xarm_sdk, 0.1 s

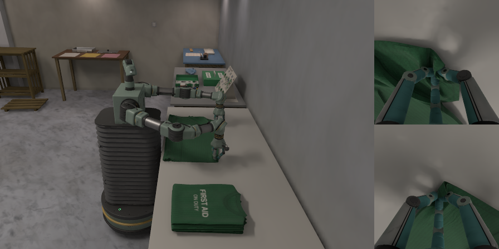R 622 -304 15, 0 1 -100, -100 0 0, 2, tips 0 -5 147, 6 9 145, -6 10 145. L 683 190 16, 1 0 -100, 100 0 1, 2, tips 0 9 146, 6 -7 145, -5 -7 144. Base. Camera 393 -1780 983, 2 90 -44, 100 -1 2
right.set_servo_cartesian([622.3, -304.5, 14.9, -179.8, 0.3, -89.9])
right.set_gripper_position(13)
right.move_thumb(0.0, -5.0, 146.7)
right.move_index(5.5, 9.2, 145.0)
right.move_middle(-6.1, 9.9, 145.1)
left.set_servo_cartesian([683.0, 189.6, 15.6, 179.7, 0.2, 90.1])
left.set_gripper_position(13)
left.move_thumb(0.0, 9.5, 146.1)
left.move_index(5.6, -7.1, 144.6)
left.move_middle(-5.3, -6.9, 144.3)
base.move(0.0, 0.0, 0.0)

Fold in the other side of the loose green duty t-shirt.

right.set_servo_cartesian([621.5, -304.6, 13.7, -180.0, 0.2, -89.9])
right.set_gripper_position(0)
right.move_thumb(0.0, 17.8, 132.7)
right.move_index(1.2, 0.3, 141.1)
right.move_middle(-0.9, 0.1, 141.2)
left.set_servo_cartesian([682.0, 190.2, 15.5, 180.1, 0.1, 90.1])
left.set_gripper_position(0)
left.move_thumb(0.0, -5.9, 137.5)
left.move_index(0.4, 0.0, 141.0)
left.move_middle(-0.3, -0.9, 140.9)
